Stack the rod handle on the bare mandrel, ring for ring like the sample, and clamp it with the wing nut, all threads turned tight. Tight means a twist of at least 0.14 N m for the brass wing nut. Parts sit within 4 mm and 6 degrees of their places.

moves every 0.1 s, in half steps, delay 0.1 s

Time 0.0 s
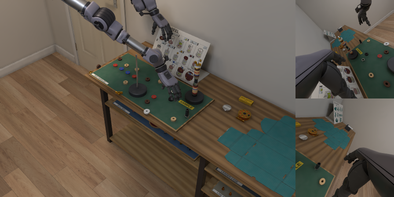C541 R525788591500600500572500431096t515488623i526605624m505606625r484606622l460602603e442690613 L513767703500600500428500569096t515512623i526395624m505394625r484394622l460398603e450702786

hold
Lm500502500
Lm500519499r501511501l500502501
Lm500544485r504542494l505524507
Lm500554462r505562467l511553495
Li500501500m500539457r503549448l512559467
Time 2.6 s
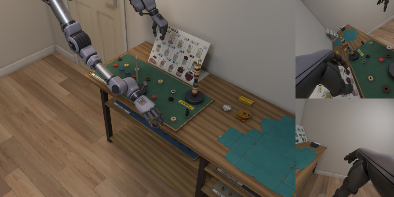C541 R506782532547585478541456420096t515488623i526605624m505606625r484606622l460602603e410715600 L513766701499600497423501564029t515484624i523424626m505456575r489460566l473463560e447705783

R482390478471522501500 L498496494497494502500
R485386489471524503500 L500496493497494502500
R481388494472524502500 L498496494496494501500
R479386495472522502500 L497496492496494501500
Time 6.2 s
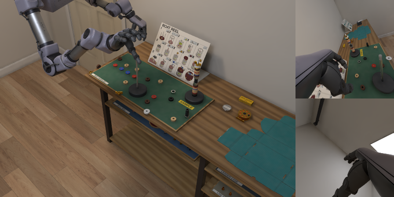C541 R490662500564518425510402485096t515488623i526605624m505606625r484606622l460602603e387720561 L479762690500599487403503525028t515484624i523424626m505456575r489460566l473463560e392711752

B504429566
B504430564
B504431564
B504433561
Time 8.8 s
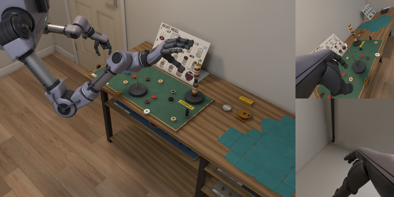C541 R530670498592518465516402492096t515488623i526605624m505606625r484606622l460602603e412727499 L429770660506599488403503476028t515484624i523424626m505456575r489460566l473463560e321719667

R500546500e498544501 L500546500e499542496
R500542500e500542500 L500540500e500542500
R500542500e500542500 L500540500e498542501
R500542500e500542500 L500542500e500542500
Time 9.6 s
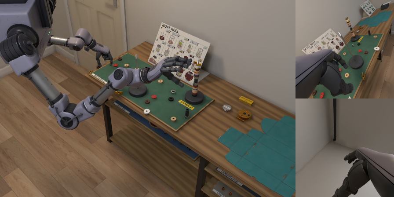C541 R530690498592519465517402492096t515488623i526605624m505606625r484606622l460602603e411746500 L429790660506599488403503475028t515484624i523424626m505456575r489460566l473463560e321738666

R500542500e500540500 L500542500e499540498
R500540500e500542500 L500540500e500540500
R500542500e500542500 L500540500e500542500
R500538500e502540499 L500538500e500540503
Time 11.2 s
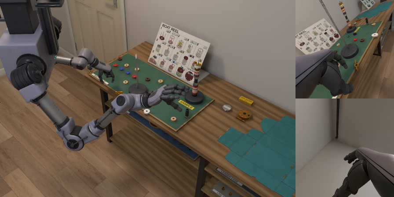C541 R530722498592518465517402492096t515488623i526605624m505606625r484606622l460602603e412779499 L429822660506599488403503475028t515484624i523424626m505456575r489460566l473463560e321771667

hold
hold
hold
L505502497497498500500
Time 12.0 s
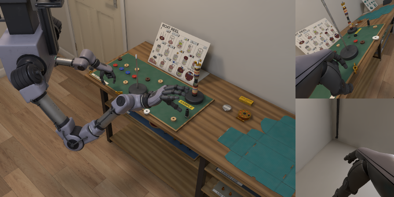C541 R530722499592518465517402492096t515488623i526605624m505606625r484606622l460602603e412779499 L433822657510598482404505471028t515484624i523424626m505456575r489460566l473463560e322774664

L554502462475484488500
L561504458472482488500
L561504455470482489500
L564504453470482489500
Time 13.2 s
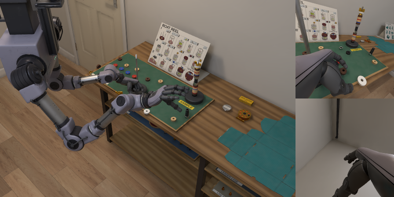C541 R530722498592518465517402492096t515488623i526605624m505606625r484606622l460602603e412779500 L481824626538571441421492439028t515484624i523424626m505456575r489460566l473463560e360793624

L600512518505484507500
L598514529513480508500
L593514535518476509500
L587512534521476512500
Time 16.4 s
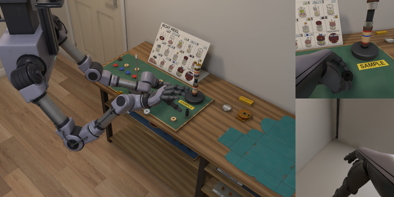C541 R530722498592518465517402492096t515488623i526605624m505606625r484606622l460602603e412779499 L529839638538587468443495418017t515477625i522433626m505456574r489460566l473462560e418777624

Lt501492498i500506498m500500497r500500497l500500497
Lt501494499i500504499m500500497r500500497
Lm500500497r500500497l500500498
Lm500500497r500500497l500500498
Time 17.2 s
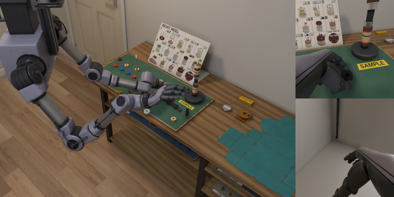C541 R530722498592518465517402492096t515488623i526605624m505606625r484606622l460602603e412779499 L529839638538587468443495418016t515476624i522433625m505456566r488459559l473462554e418777624

L500452503500500503500
L496430505499502506500
L489412512498510514500m500499500r500499499l500499499
L480402521496518522500t501492498i500507498m500499499
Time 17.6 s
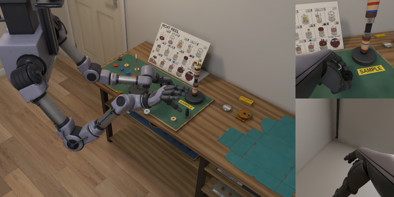C541 R530722498592518465517402492096t515488623i526605624m505606625r484606622l460602603e412779499 L529830638536587468443494418016t515476624i522433625m505456565r488459558l473461553e416779624

L473398528494526523500t501491498i499508498m500499498r500499498l500499498
L465402534492532520500t501489498i499510498
L456410538490534514500t501488497i499511497r500499499
L451418542490536507500t501487497i499513496m500500499
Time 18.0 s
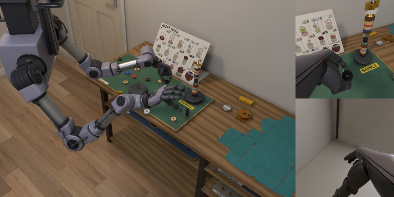C541 R530722498592518465517402492096t515488623i526605624m505606625r484606622l460602603e412779499 L521807644515590459429480432015t515475624i522434625m505455564r488458556l472460551e417778631

L448424544488538501500t502487497
L446428548489538495500t503486497i499514496
L446434548491536491500
L444436546493536490500
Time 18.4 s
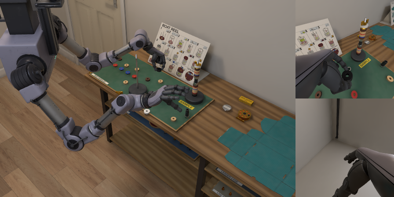C541 R530722498592518465517402492096t515488623i526605624m505606625r484606622l460602603e412779499 L509791653504587450414478454015t515475624i522434625m505455563r488457556l472460551e414778649

L442436546495538489500
L442438546495536486500
L438438543497536485500
L435440540500534486500
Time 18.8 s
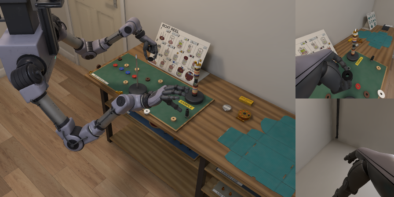C541 R530722498592518465517402492096t515488623i526605624m505606625r484606622l460602603e412779499 L497777662498585448403485480015t515475624i522434625m505455563r488457556l472460551e403774674

L440444532501532487500
L446452523501528492500
L455464509501522494500
L463476496499516496500
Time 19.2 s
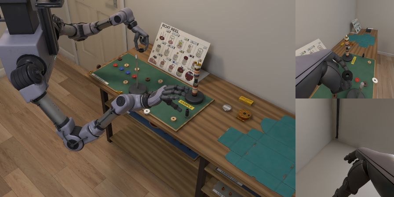C541 R530722498592518465517402492096t515488623i526605624m505606625r484606622l460602603e412779499 L484766668493587451400494502015t515475624i522434625m505455563r488457556l472460551e388757700

L476490487500510497500
L490500485t502490498i499509498r500500499
L498504490t501494499i499505499
Lm500500501r500500501
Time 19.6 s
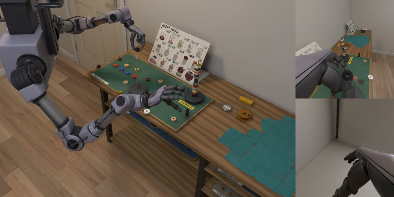C541 R530722498592518465517402492096t515488623i526605624m505606625r484606622l460602603e412779499 L479765665492587452400495508015t515475624i522434626m505455563r488457556l472460551e382749706

Lr500501502l500500501
Lm500500502
L502500499
L500500493
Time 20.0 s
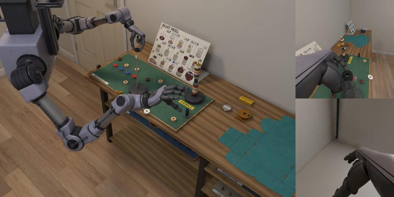C541 R530722498592518465517402492096t515488623i526605624m505606625r484606622l460602603e412779499 L479765665492587452400495508016t515476624i522434626m505455564r488458557l472460552e382749706

L496502488498500501500
L495504482500500503500
L494504477
L494502477501500502500
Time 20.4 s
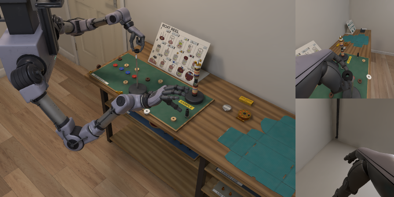C541 R530722498592518465517402492096t515488623i526605624m505606625r484606622l460602603e412779499 L478765662491587451401494508016t515476624i522434626m505455565r488458557l472460552e383751705

L495504482
L498504490
L499506496
L500506500
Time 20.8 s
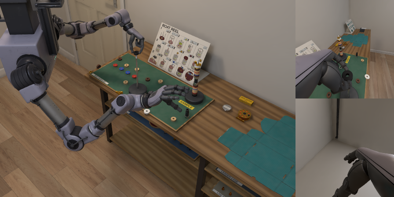C541 R530722498592518465517402492096t515488623i526605624m505606625r484606622l460602603e412779499 L478766659490587452401494508016t515476624i522434626m505455565r488458557l472460552e383755702

L500508500
L500508500
L500508500
L500510500
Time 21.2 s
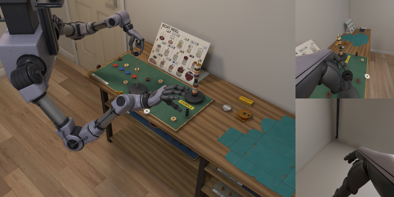C541 R530722498592518465517402492096t515488623i526605624m505606625r484606622l460602603e412779499 L478768659490587452401494508016t515476624i522434626m505455565r488458557l472460552e383756702

L500514500
L500520500
L500524500
L500534500
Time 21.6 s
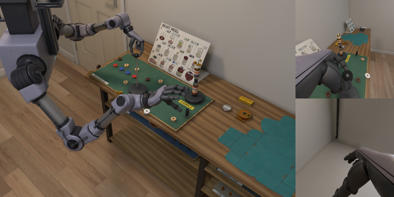C541 R530722498592518465517402492096t515488623i526605624m505606625r484606622l460602603e412779499 L478771659490587452401494508016t515476624i522434626m505455565r488458557l472460552e382758701

L500544500
L500558500
L500568500
L500578500
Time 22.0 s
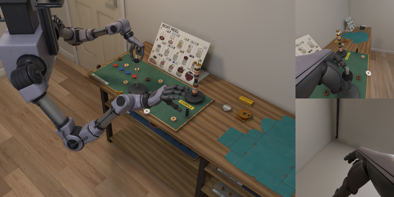C541 R530722498592518465517402492096t515488623i526605624m505606625r484606622l460602603e412779499 L478782659490587452401493508016t515476624i522434626m505455565r488458557l472460552e380763697

L500588500
L502592499t502492498i499507498
L500594500t502491498i499508498
L500594500t502489498i499510498m500500499r500499499l500500499
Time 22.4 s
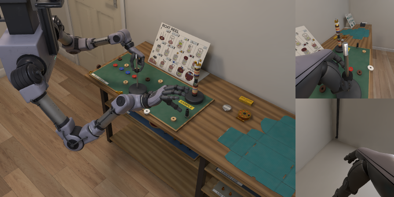C541 R530722498592518465517402492096t515488623i526605624m505606625r484606622l460602603e412779499 L478801659490587451401493508016t515476624i522434625m505455565r488458557l472460552e378773688

L500592500t502488497i499511497m500500498
L500586500t502486497i499512496
L500576500t502485496i499514495r500500499
L500564500i499513496
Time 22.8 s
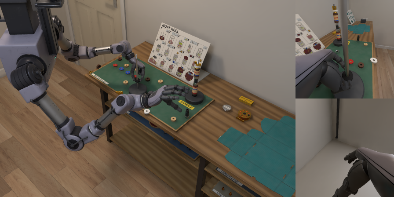C541 R530722498592518465517402492096t515488623i526605624m505606625r484606622l460602603e412779499 L477820659490587451401493508015t515475624i522434625m505455563r488457556l472460551e377780678

L500550500
L501536502t502488497i499511497
L500528500t502492499i499507498
L500518500t502494499i500505499r500500501
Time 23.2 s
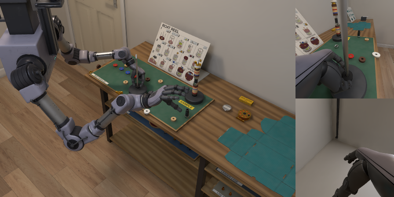C541 R530722498592518465517402492096t515488623i526605624m505606625r484606622l460602603e412779499 L477830659490587452401493508015t515475624i522434625m505455563r488457556l472460551e378783673

L500512500m500500501l500500501
L501506502
Lt501493499m500500502r500501501
hold
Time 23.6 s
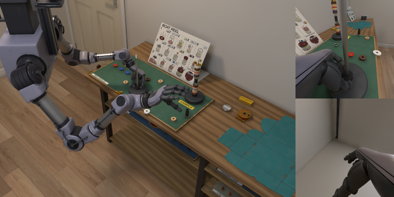C541 R530722498592518465517402492096t515488623i526605624m505606625r484606622l460602603e412779499 L478832659490587452401494508016t516476624i522434626m505455564r488457557l472460552e378783672

L500500500
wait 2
Lt500496499i500503499
Lt500499500i500501500
Lt500501500i500499500
hold
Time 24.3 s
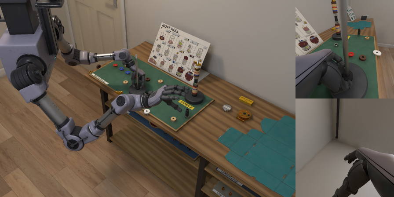C541 R530722498592518465517402492096t515488623i526605624m505606625r484606622l460602603e412779499 L478832659490587452401494508017t516476625i522433626m505455565r488458557l472460552e378783672

Lt500501500i500499500
Lt500501500i500499500
Lt500504500i500496500
Lt500503500m500500501r500500501l500500501
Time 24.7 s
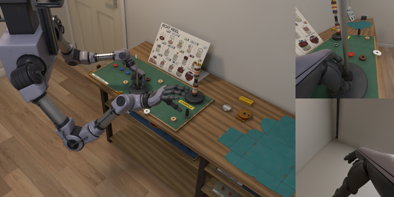C541 R530722498592518465517402492096t515488623i526605624m505606625r484606622l460602603e412779499 L478832659490587452401494508019t515478625i522431626m505455565r488458557l472460552e378783672

Lt500501500m500501505r500501504l500501504
Lm500500506r500501505l500501504
L502500503t499501500i500498500m500500505r500501505l500501504
L505500514t500504500i501495500m500501504r500501504l500501503
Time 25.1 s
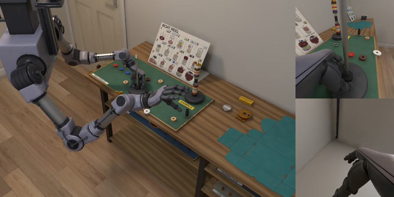C541 R530722498592518465517402492096t515488623i526605624m505606625r484606622l460602603e412779499 L478832659490587452401494508023t515480625i523428626m505456570r489459562l473461556e378783672

L507496531t500504500m500501503r500501503l500501503
L512486552r500500502
L510480574498498501500
L501480592498496501500
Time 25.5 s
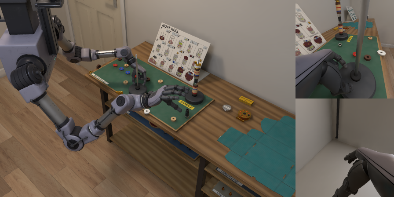C541 R530722498592518465517402492096t515488623i526605624m505606625r484606622l460602603e412779499 L479831667490587452401493508028t515483625i523423626m505457574r489460566l473462559e380781676

L489484603498492501500
L476490605497490502500
L466496604496486501500
L457500603496484501500
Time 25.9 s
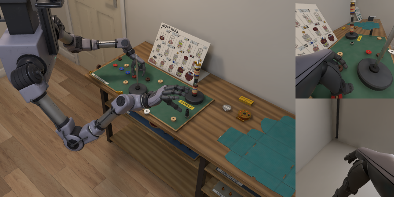C541 R530722498592518465517402492096t515488623i526605624m505606625r484606622l460602603e412779499 L476828688492586449400492502029t515484625i523423626m505457574r489460566l473462559e380771689

L452502599497484502500
L450502596498482501500
L447504595498480501500
L444506595498478501500
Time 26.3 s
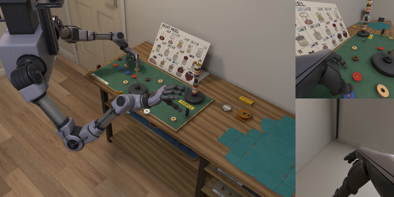C541 R530722498592518465517402492096t515488623i526605624m505606625r484606622l460602603e412779499 L467828710499585447401492489029t515484625i523423626m505457574r489460566l473462559e375761700

L443506593500478500500
L441504590500478500500
L440504588503476500500
L439504591504474499500
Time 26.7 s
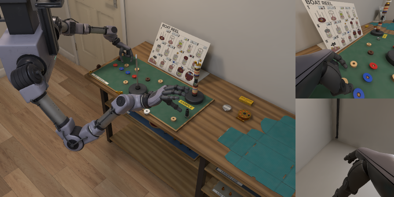C541 R530722498592518465517402492096t515488623i526605624m505606625r484606622l460602603e412779499 L454829730507584447404491473029t515484625i523423626m505457574r489460566l473462559e370752706

L439504587504474499500
L443504579504474499500
L449502570504478499500
L457502557504482499500
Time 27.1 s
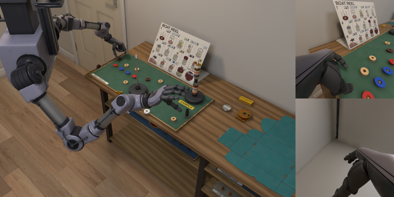C541 R530722498592518465517402492096t515488623i526605624m505606625r484606622l460602603e412779499 L442830748518586452411493455029t515484625i523423626m505457574r489460566l473462559e367745710

L466502543504486499500
L478502528503490500500
L489500515503494500500
hold
